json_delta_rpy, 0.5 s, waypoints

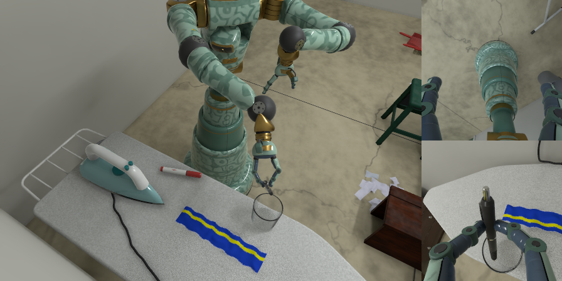R 670 -99 1093, 80 -15 -58, -38 -88 -29, 6, tips 0 -10 96, 0 7 97. L 356 74 1079, 0 0 -100, 0 -100 0, 83, tips 0 50 96, 0 -49 97. Camera 950 -310 1653, -61 16 -78, 25 97 1

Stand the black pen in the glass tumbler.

{"right": {"position": {"x": 15.3, "y": 11.3, "z": 1.1}, "rotation": {"roll": -6.2, "pitch": -1.1, "yaw": 7.2}, "grip": 0.00, "thumb": {"thumb_x": 0.0, "thumb_y": 6.3, "thumb_z": -2.4}, "index": {"index_x": 0.0, "index_y": -8.7, "index_z": -3.6}}, "left": {"position": {"x": 0.0, "y": 0.1, "z": 0.0}, "rotation": {"roll": 0.0, "pitch": -0.1, "yaw": 0.0}}}
